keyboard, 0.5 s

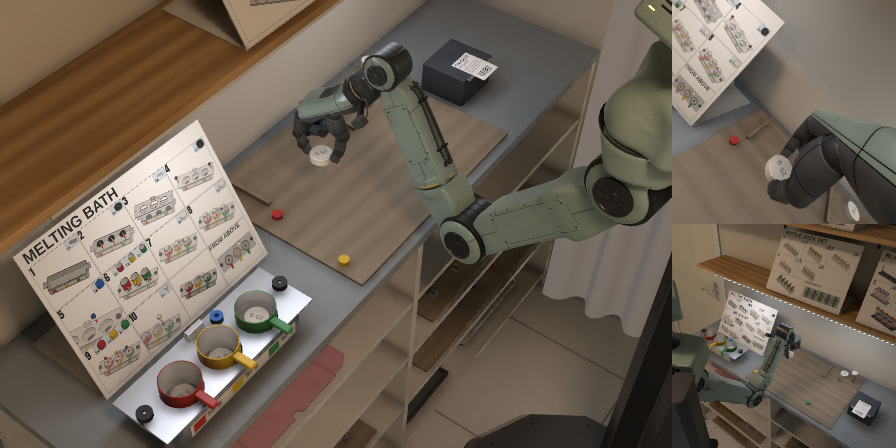R -31 1297 1433, -1 100 0, -91 -1 41, 24, tips 19 25 149, 20 83 150, 8 53 80, -13 50 71. Base. Camera 1422, 0 72 69, 100 0 0

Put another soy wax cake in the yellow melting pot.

> a44 s113 q1 x15
